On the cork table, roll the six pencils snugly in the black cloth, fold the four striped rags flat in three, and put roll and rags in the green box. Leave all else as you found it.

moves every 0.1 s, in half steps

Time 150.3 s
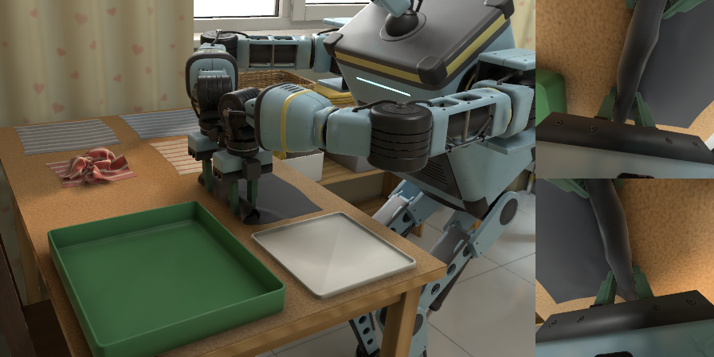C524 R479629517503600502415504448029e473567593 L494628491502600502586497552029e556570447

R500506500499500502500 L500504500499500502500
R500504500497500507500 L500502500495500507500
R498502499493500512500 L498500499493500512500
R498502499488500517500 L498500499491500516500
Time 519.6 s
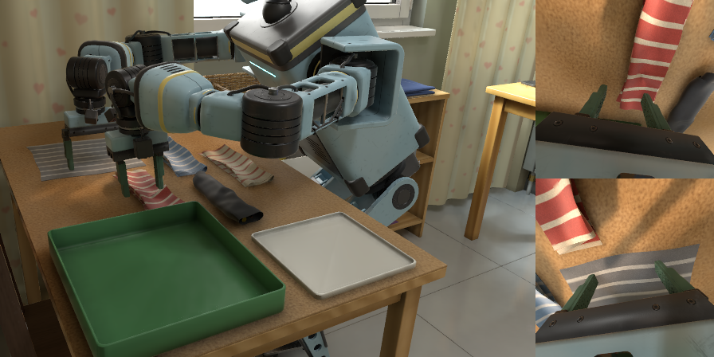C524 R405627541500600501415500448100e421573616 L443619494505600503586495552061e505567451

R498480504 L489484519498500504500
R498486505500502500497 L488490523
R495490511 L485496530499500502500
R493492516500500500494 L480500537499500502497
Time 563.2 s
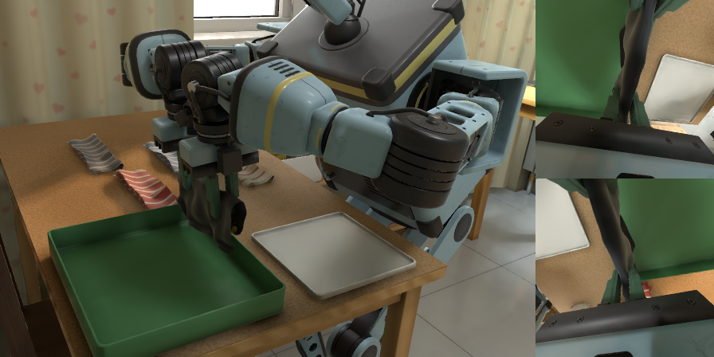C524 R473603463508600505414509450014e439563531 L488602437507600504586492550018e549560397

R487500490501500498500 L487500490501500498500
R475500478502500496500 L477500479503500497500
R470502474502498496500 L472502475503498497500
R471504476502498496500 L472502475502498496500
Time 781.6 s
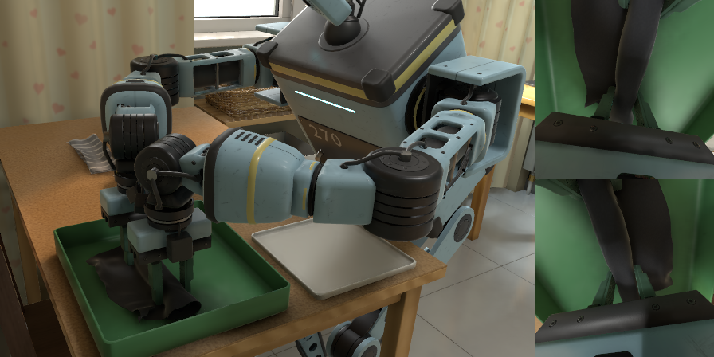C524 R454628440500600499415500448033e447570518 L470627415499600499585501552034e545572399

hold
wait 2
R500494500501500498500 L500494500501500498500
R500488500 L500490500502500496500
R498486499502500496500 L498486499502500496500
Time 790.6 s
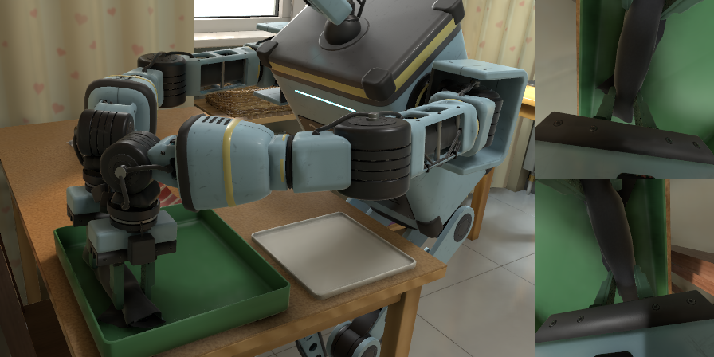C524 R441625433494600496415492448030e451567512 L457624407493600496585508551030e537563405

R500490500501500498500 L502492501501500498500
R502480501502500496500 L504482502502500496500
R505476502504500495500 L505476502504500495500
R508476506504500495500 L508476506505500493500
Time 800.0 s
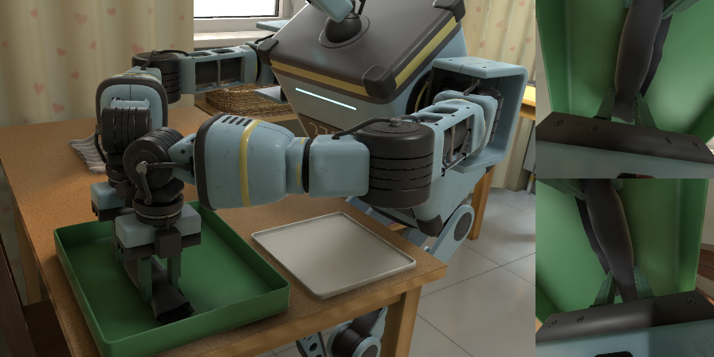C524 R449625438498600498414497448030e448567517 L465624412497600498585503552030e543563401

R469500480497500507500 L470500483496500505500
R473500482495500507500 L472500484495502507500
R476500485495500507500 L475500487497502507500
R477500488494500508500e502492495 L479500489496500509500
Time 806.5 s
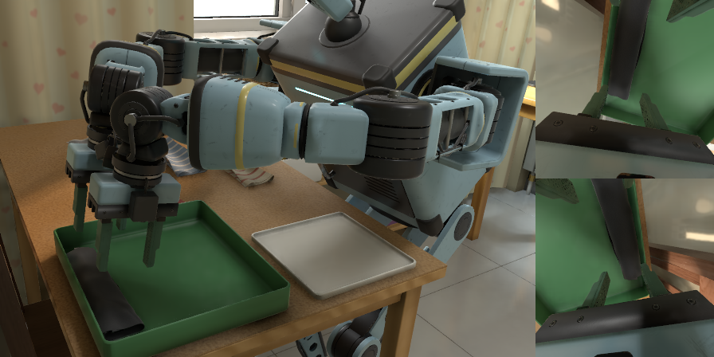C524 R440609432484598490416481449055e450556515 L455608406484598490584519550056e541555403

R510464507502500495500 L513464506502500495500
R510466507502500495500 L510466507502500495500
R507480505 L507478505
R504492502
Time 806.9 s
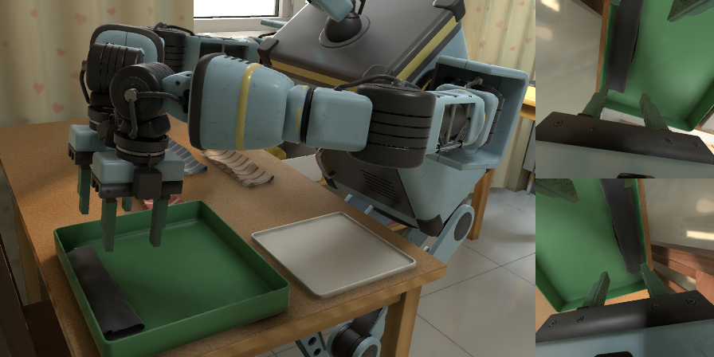C524 R442601433488599492415486449055e450554515 L458601407487599492585515551056e541551404

hold
hold
hold
B497496495
B492488487
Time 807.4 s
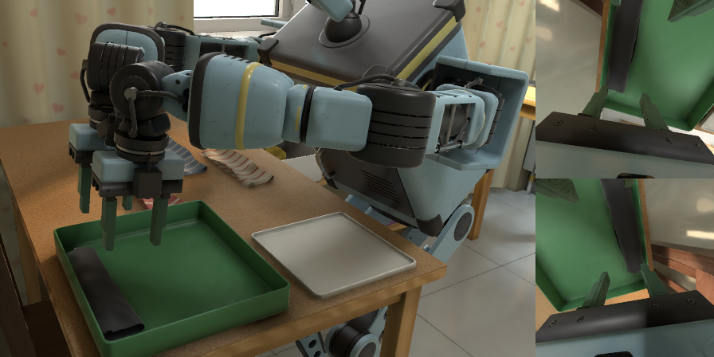C524 R442601434488599492415486449055e450554516 L457601408487599492585515551056e540551404

B486480478
R498498505 B482474472
B480471468
B479470467
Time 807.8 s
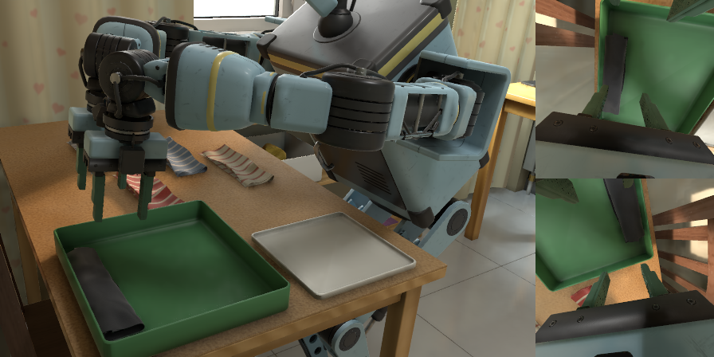C524 R434601457487599493411486456055e449554538 L447600430487599493589515544056e530551419

B480472469
B483476474
B488483481
B494491489
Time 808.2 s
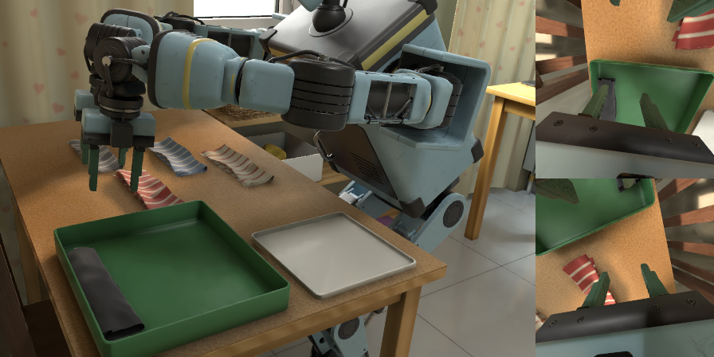C524 R428601482487599494408485463055e449554560 L439600454486599493592515536056e520551436

hold
hold
hold
hold
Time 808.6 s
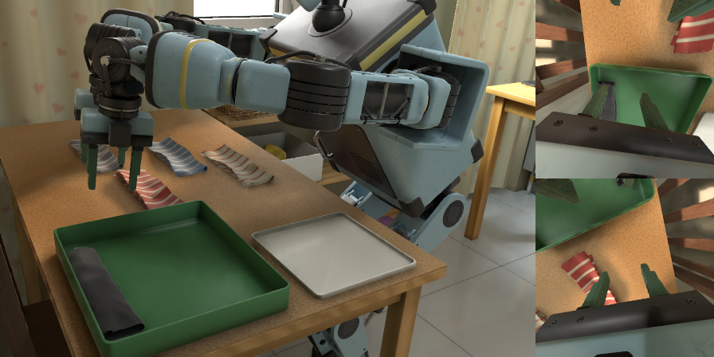C524 R428601482487599494408486464055e449554561 L439601454486599494592515536056e520551436

hold
hold
hold
R507508538502496496497 L514508539502496496496
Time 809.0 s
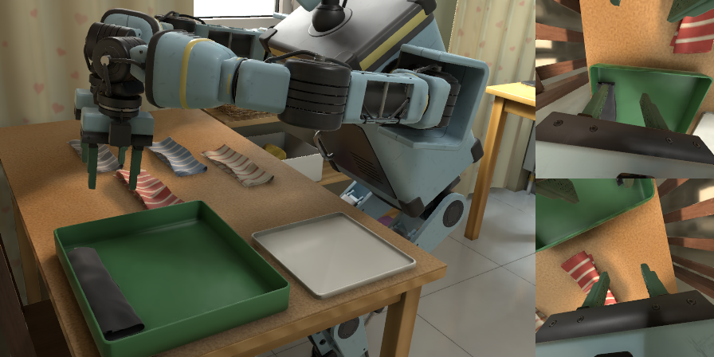C524 R428601483487599494408486463055e449554561 L439601455487599494592515537056e520551437

R516516579504492495494 L525516578502492495494
R516520594505490493500 L529520593503490493500
R519520587503490493500 L528518586505490493497
R518520578503492493500e475508577 L527518577505492493500e484498517
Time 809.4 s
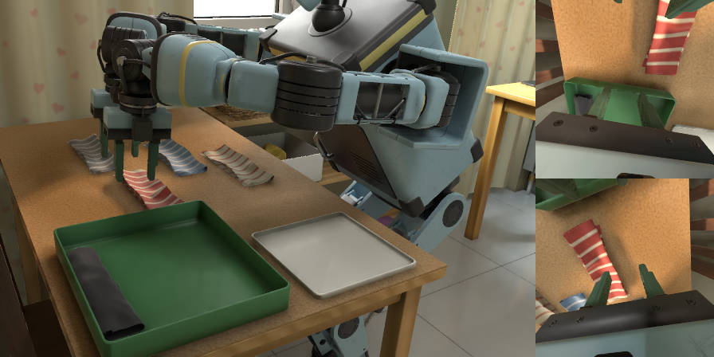C524 R431605502492600496410491457049e441556579 L445605474492600496590509543047e517553439

R516518574505492493496e482504566 L525516572502492495500
R513514569505492493500 L521512568502492495500
R514514563503494493500 L518512563504494495497
R511512555502494495500 L518512554504496495500
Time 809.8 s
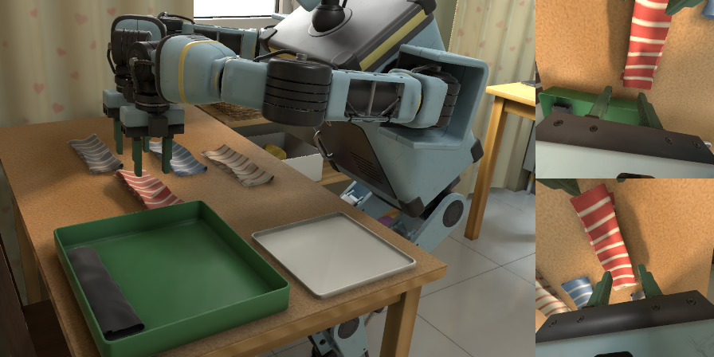C524 R434608516496600498412496452045e438558593 L450608488496600498588505548044e514553443

R509512550503494497500 L516512548502496496500
R508510541503496497500 L515510541502494496500
R508510536502496496497 L513508536
R507508529 L510506528501498498500
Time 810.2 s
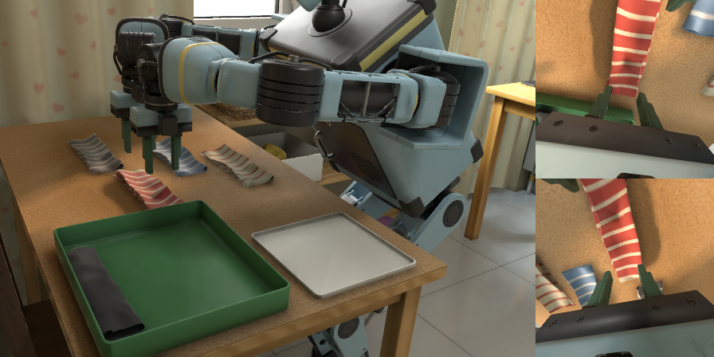C524 R436611525499600499414498449042e437560602 L453610497498600499586502551044e511554446

R503506523502498496500 L507504523501498498500
R503502514 L504502515501498498500
R500502509 L502502510
hold
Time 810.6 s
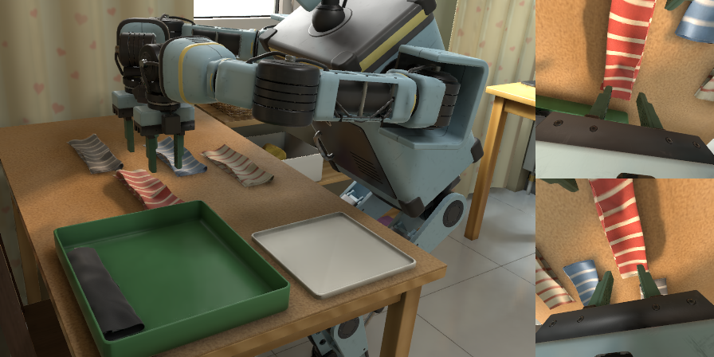C524 R436611528500600500414500449042e437560605 L453610500499600499586501552044e510554448

R502500501
hold
hold
hold
R496522498e500504500 L499522497500500500497
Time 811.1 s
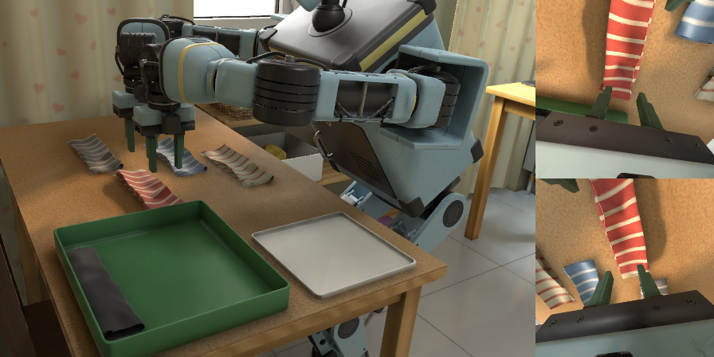C524 R437612528500600500414500449042e437560605 L453611500499600499586502552044e510554448

R495544498e499516497 L495544496
R493552495e499522497 L493552497e497522501
R493546495 L493546497
R495538498 L495538498
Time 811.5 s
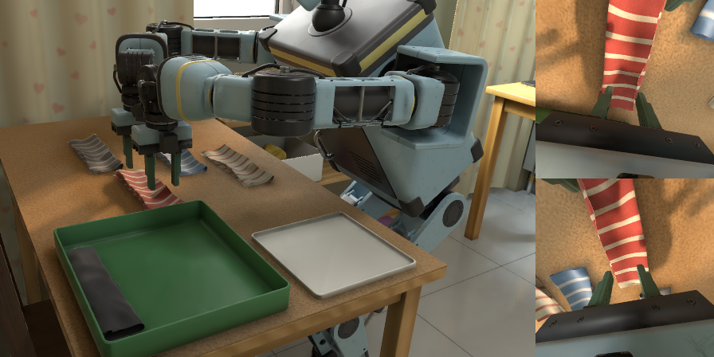C524 R435621527500600500414500449042e437564604 L452620499499600499586501551041e509559448

R496534498500500500497 L496534498
R496526498 L496526498
R496522498 L499522497
R496514498 L499516497
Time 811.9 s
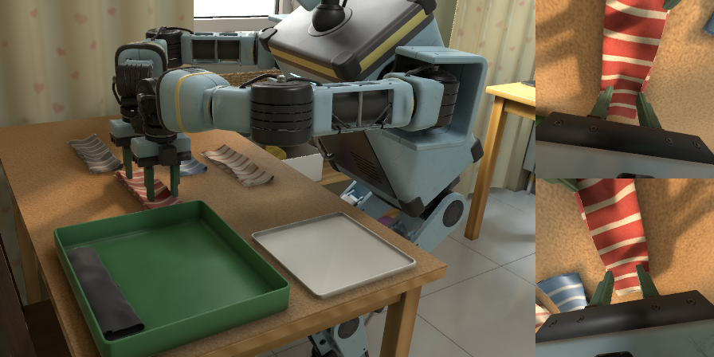C524 R435627526500600500414500448039e437568604 L451627499499600499586501551041e509563449

R498510499 L498508499
L500504500500500500497
hold
L500500500
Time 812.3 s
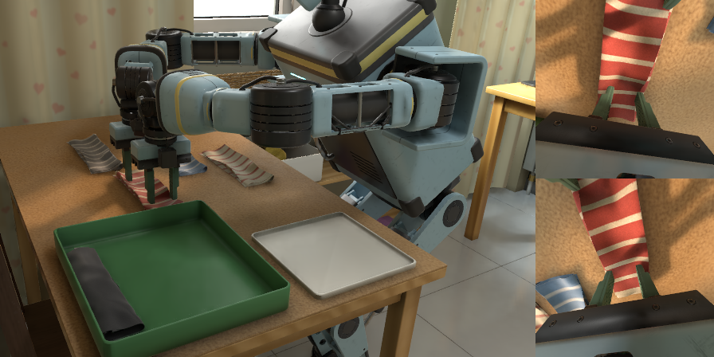C524 R434628526500600500414500448039e437568604 L451627499499600499586501552038e509563449

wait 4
R500502500 L500502500500500500503
R500508500 L500508500
R500510500 L500510500
R500508500 L500510500500500500497
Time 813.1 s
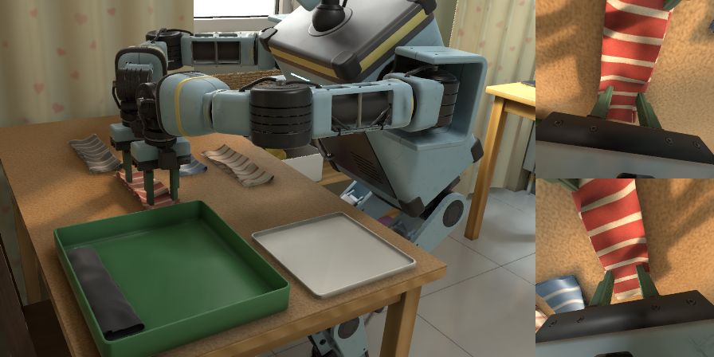C524 R434629526500600500414500449039e437569604 L451628499499600499586501552041e509564449

R500506500 L500508500
L500508500
R500506500 L500508500501500498496
R500508500 L500506500501500498509
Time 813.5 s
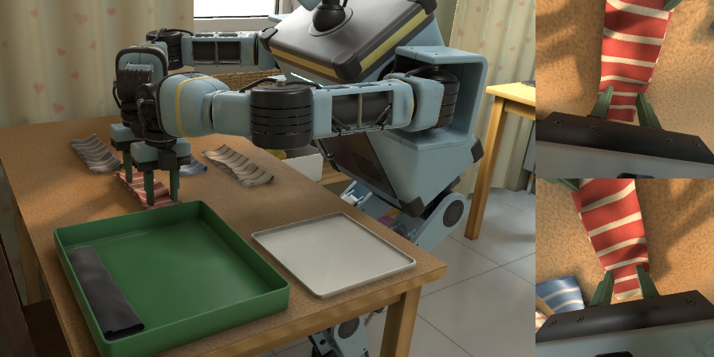C524 R435629526500600500414500449039e437569604 L451629499499600499586501552039e509564449

L500506500500500500500
R500506500
L500508500
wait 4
R500506500500500500500 L500508500501500498500
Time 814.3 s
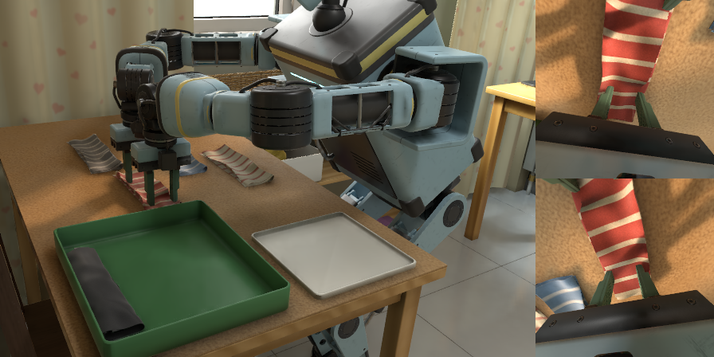C524 R435629526500600500414500449039e437569604 L451629499499600499586501552040e509564449

hold
L500506500
R500508500
hold
R500506500
L498508499
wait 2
R500506500500498500497 L500508500500500500496
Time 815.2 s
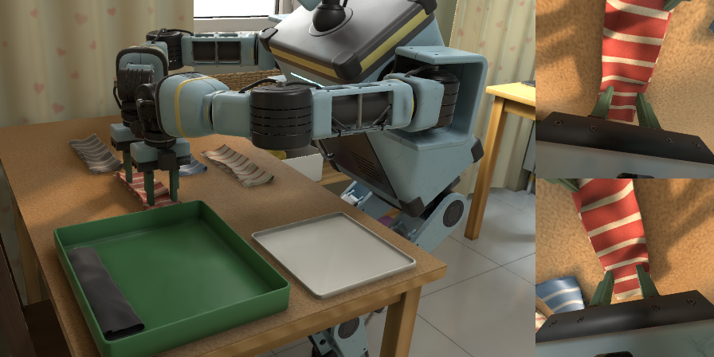C524 R435629526499600500414499449039e437569604 L451629499499600500586501552040e509564449

hold
R500506500500500500500
hold
R498508499500500500495 L499506497501500498496
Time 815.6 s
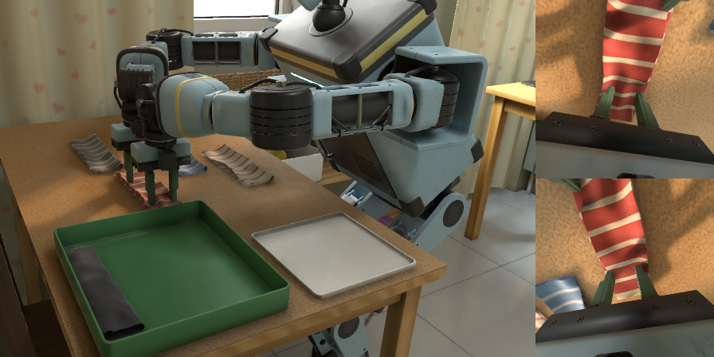C524 R435630526499600500414499448032e437569604 L451629499499600500586501552033e509564449

hold
R498506499500500500496 L500508500500500500496
hold
R500506500500500500495 L501508498500500500495
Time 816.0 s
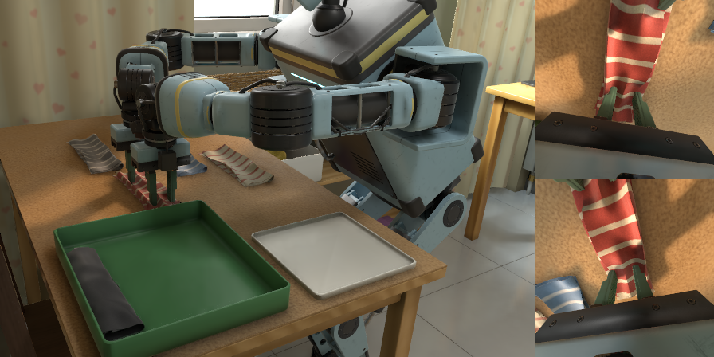C524 R435630526499600500414499448024e437569604 L451629499499600500586501551025e509565449

hold
R498506499500500500496 L499508497501500498495
hold
R498508499500500500495 L499508497498500499495
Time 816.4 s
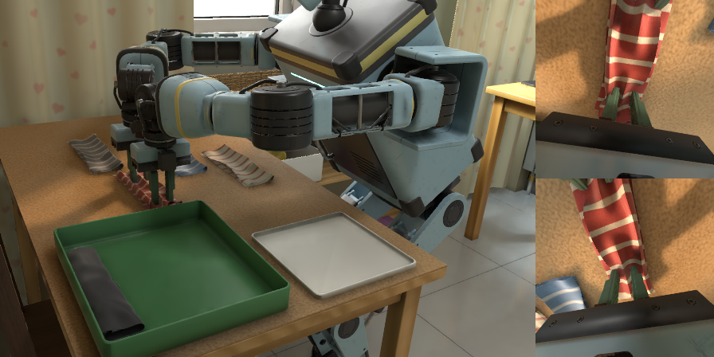C524 R435630526499600500414499448016e437569604 L451629499500600500586500551017e509565449

hold
R497506501500500500495 L499508497500500500495
hold
R498506499500500500497 L501508498500498500496
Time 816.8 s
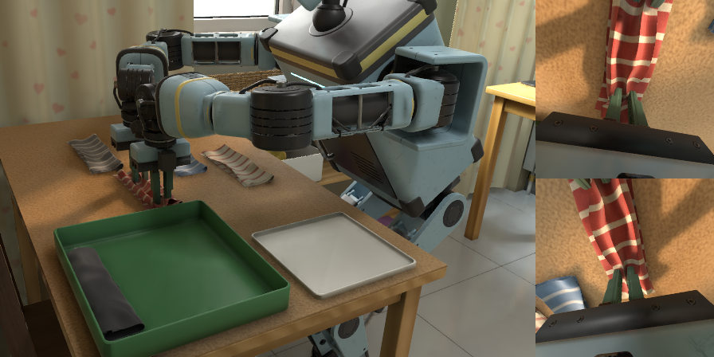C524 R435630526499600500414499448007e437569604 L451629499499600500586500551010e509565449

hold
R500506500500500500497 L499508497498500499497
hold
hold
R500508500 L499506497
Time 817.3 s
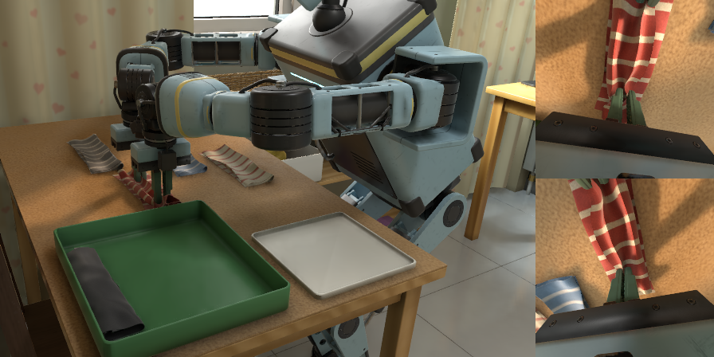C524 R435630526499600499414499448002e437569604 L451629499499600500586501552009e509565449

R500508500500500500497
hold
R499506502 L499508497500500500497
R499506502500500500505 L499508497500500500505
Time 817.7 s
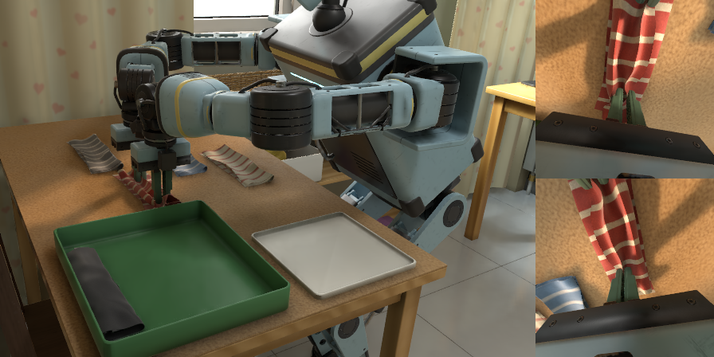C524 R435630526499600499414499449002e437569604 L451629499499600500586501552009e509565449

hold
L501508498501500498505
hold
L501508498498500499505
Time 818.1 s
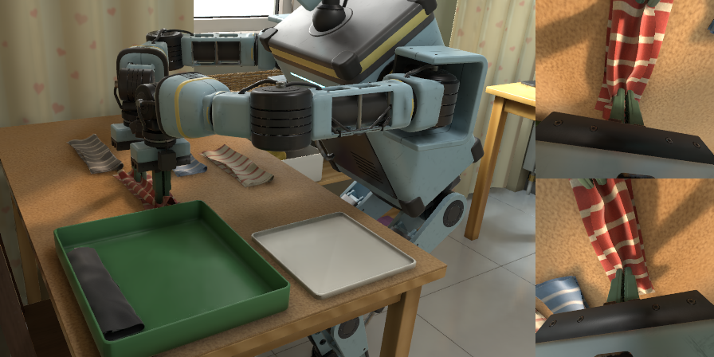C524 R435630526499600499414498449002e437569604 L451629499500600500586500552004e509565449

hold
hold
hold
R497506503 L499506497
R495506507
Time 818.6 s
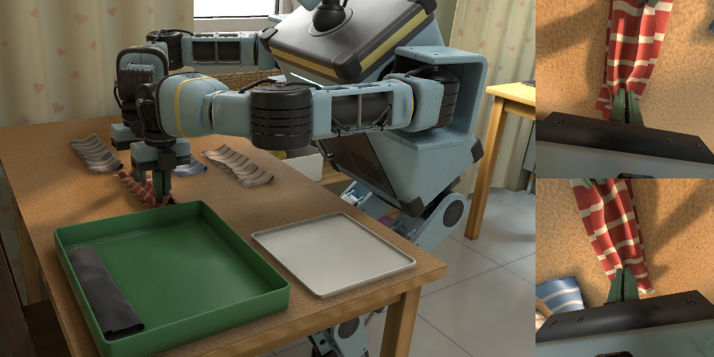C524 R435630526499600499414498449002e437569604 L451629499499600500586501552004e509565449

R493506510
R493504510503500499511 L501506498500500500510
R496504509 L501506498500500500509
R498504505500500500509 L499504497500500500511
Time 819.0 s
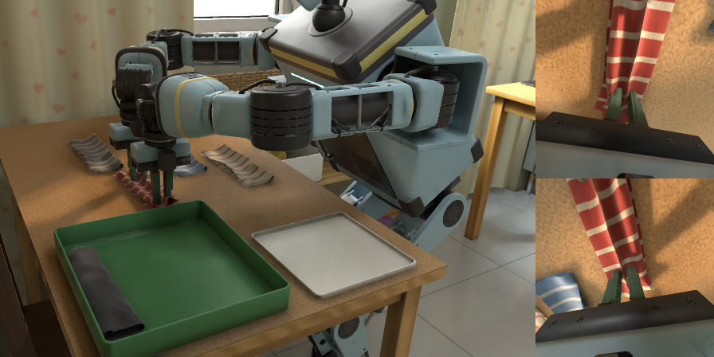C524 R433630528499600500414499449013e437569605 L451629499499600500586501551013e509565449

hold
hold
R499506502 L501506498
R499506502502500501505 L501506498500500500506
hold
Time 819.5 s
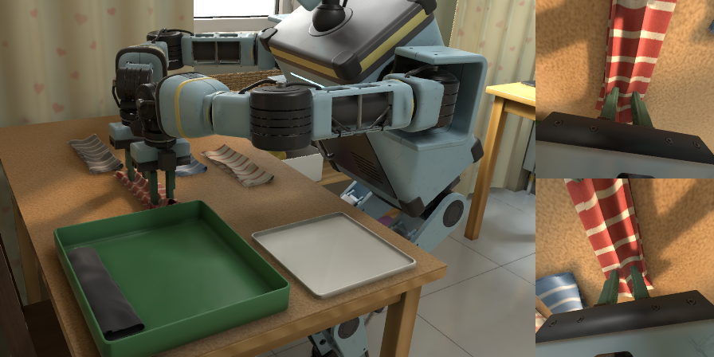C524 R433630528499600499414498449022e437569606 L451629499499600500586501551023e509565449

R501506503503500499506 L501506498499500497505
hold
R501504503500500500505 L501506498500500500505
hold
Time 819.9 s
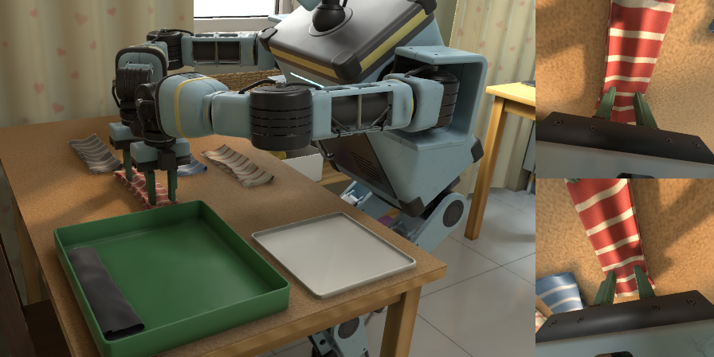C524 R433629528499600499414499449032e437569606 L451629499499600500586500551032e509565449

R499506502500500500506 L501506498500498500506
hold
R501504503501500498505 L499506497498500499505
hold
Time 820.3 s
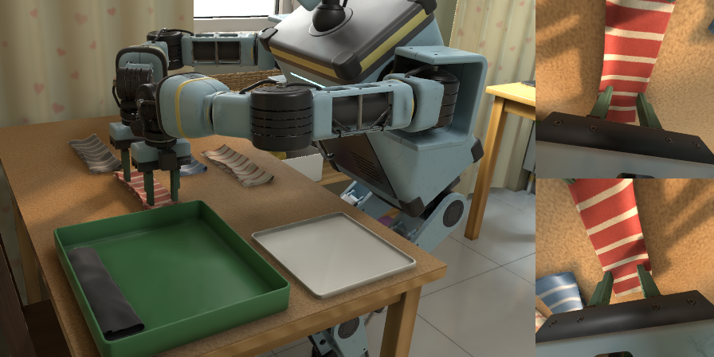C524 R433629528499600499414499448042e437569606 L451629499499600500586501552042e509565449

R499506502
R500506500502500501500 L499504497
hold
R499504502 L499506497
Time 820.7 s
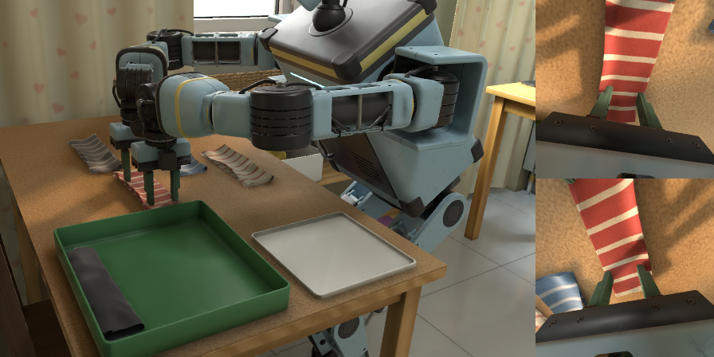C524 R433630528499600499414499448043e437569606 L451629499499600500586501552042e509565449

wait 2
R501496498 L499496497
R502488496 L499488497
R502482495 L498484499
R503482497 L500482500
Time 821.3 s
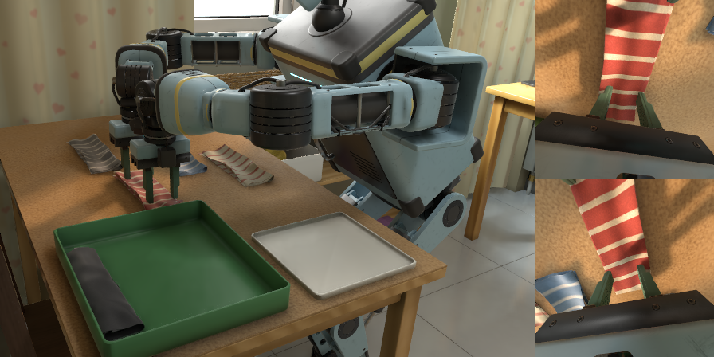C524 R434627528499600500414499448043e437568605 L451627499499600500586501552043e509564449

R506482501 L505482504
R510484507 L510482507
R517484512499500502500 L516484509499500502500
R520484513 L519484511498500504500
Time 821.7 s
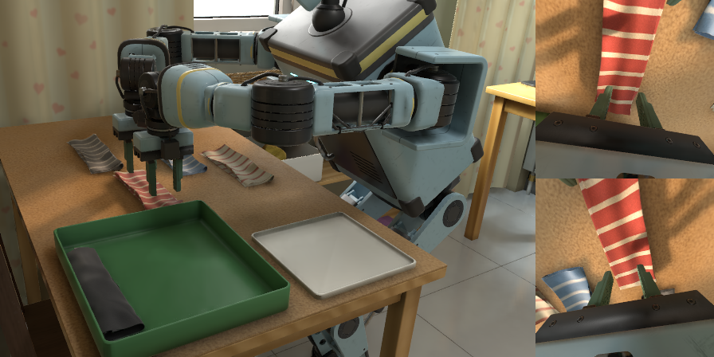C524 R436624529498600499414498448043e437567607 L453623500499600499586501552043e510562448

R518488510 L518488510498500504500
R514492508 L514492508
R507496503500500500500
R502500501
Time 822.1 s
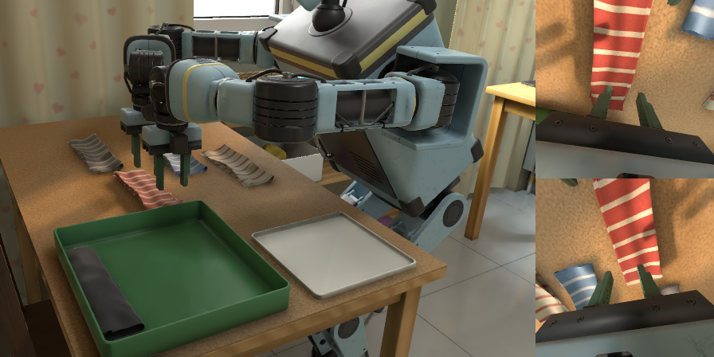C524 R439622531498600499414498448043e437566609 L456621502497600499586503552043e510560447

hold
hold
hold
R498514499499500502500 L500514500499500502500
R498528499 L498528499
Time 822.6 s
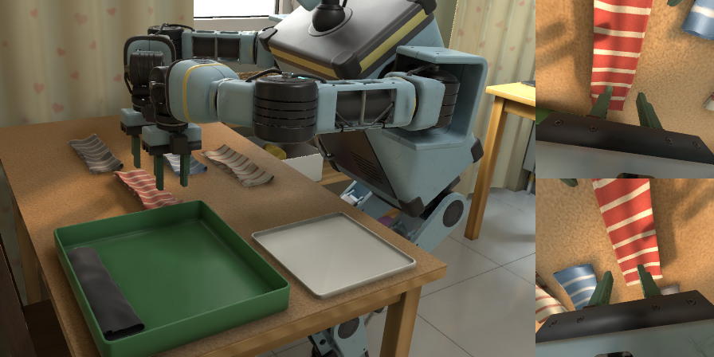C524 R439623530497600499414497448043e437567609 L456622502497600498586504552043e510561447

R498530499497500501500 L498532499499500502500
R498526499497500501500 L496526498
R498518499499500502500 L498516499499500502500
R498510499 L500510500
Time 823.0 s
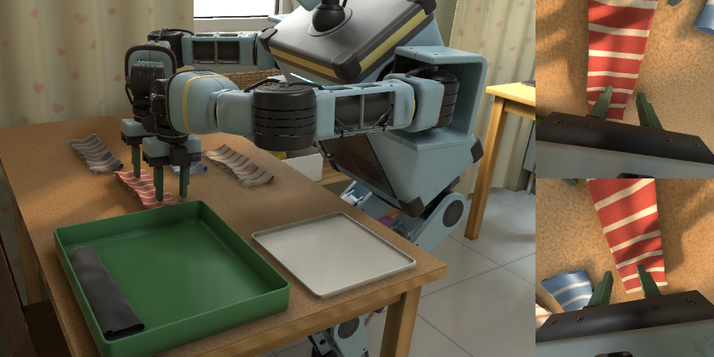C524 R439628530496600498414496448043e437570609 L456627501496600498585505552043e510564447

R500504500 L500506500e500496500
R500502500
hold
hold
R500502500 L500502500
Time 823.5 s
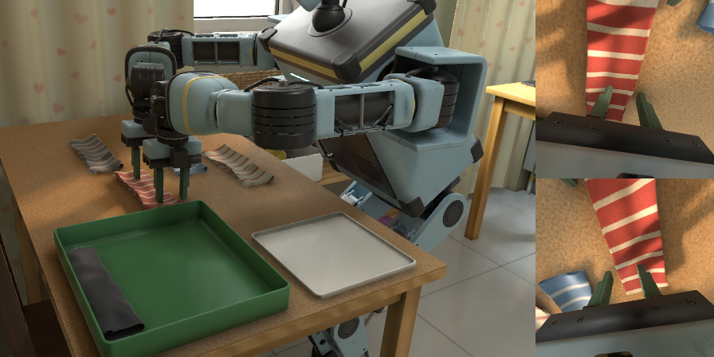C524 R438629530496600498414496448043e437570609 L456628501496600498585505552043e510564447

R500506500 L500506500
R500508500 L500508500
R500508500 L500508500
R500508500 L500508500
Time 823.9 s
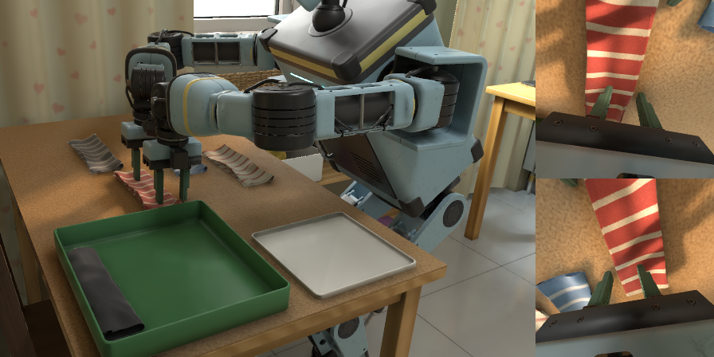C524 R438630530496600498414496448043e437570609 L456629501495600498585505552043e510564447

hold
R500506500
L500506500
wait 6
R498506499500500500496 L498506499498500499496
R496506498
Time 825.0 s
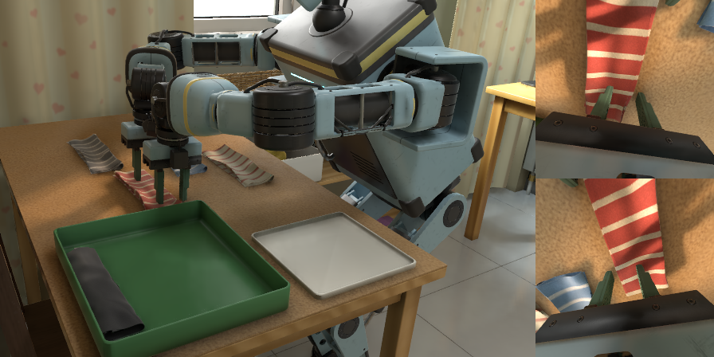C524 R438630530496600498414495449039e437570609 L455629501495600497585506552039e510564447

R495506498500500500495 L495506496500500500495
R495504498500500500495 L495506496500500500495
R495504498501500498495 L495506496500500500495
R495506498 L495506496501500498496
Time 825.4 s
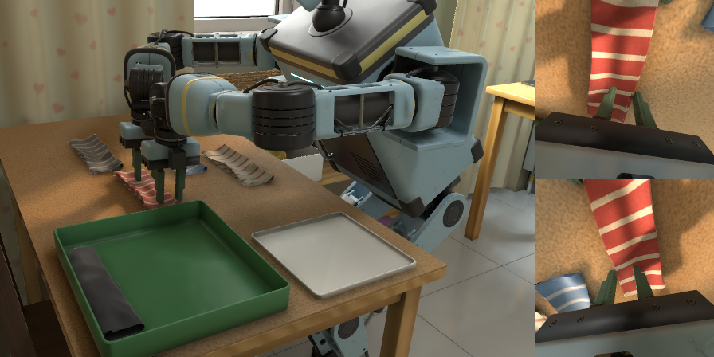C524 R437630530496600498414496448030e437571608 L455629501495600497585506552030e510564447

R495506498500500500495 L495506496501500498495
R493506497 L495506496
R495506498500500500495 L495506496500500500495
R495506498 L495506496
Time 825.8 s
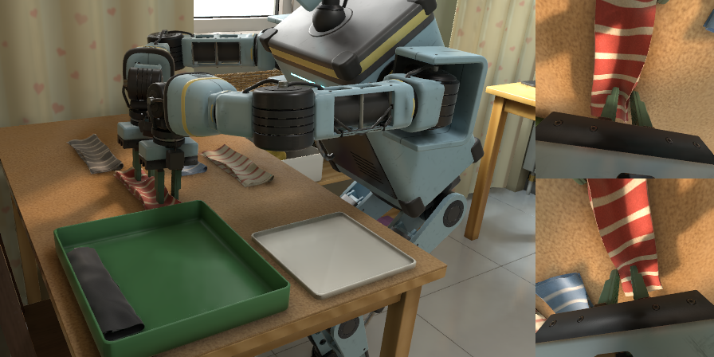C524 R437630529496600497415495448021e437571608 L454629500495600498585506552022e510564448

R495506498501500498495 L495508496501500498495
R493506497 L493506495
R493506497500500500495 L493506495499500497495
R489506495 L492506494498500499500
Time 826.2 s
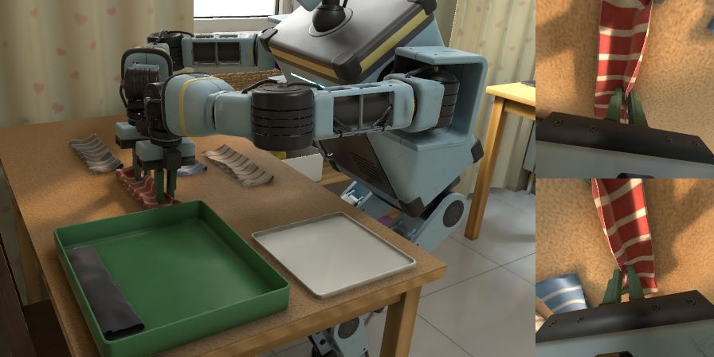C524 R435630528496600497415495448012e437571607 L452629500495600498585505552012e509564448

R491506496502500501497 L493508495500500500497
L495506496500500500500
R496506500500500500497 L498506495500500500497
hold
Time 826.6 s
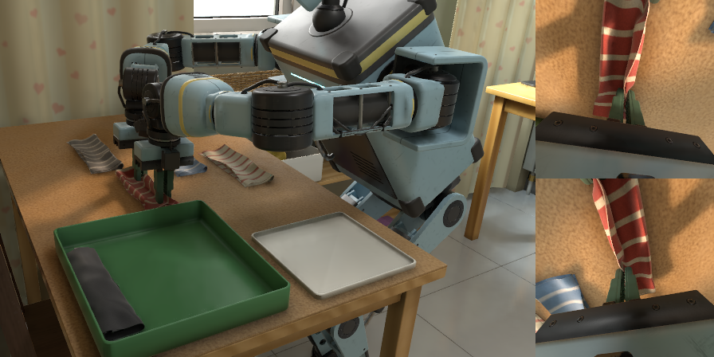C524 R435630528496600497415495448004e437571607 L452629499495600498585505552006e509565448

L499508497498500499497
hold
R497506501503502499497
hold
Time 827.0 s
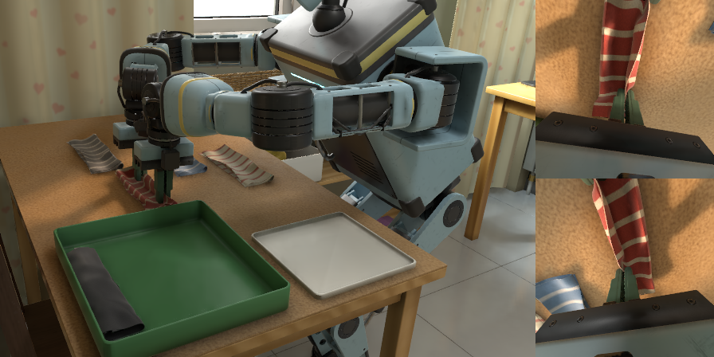C524 R435630528496600497414496448003e437571607 L452629499495600497585506552004e509565448

hold
R497500501500500500505 L502502496500500500505
R497496501 L502498496
R499492502 L500492496
